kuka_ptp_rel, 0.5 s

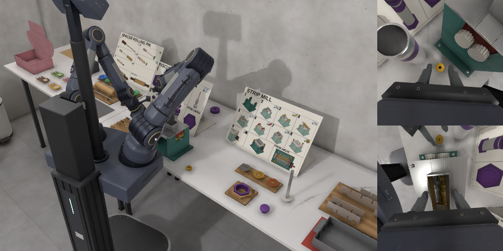R joints 15 33 42 124 -52 54 -13, 346 -114 154, 0 0 -100, 98 -21 0, 62. L joints 0 49 11 127 23 -11 98, 383 32 50, 22 -42 -88, -89 -46 -1, 41. Torso joints 562. Base. Camera -879 -945 1148, 71 41 -57, 50 -87 0

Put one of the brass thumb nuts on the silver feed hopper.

R: PTP_REL {A1 0.59, A2 -1.75, A3 1.41, A4 -0.50, A5 2.33, A6 1.41, A7 -1.75}
R: GRIP(62.1)
L: PTP_REL {A1 1.41, A2 2.55, A3 0.70, A4 -0.63, A5 -0.99, A6 -1.84, A7 -0.39}
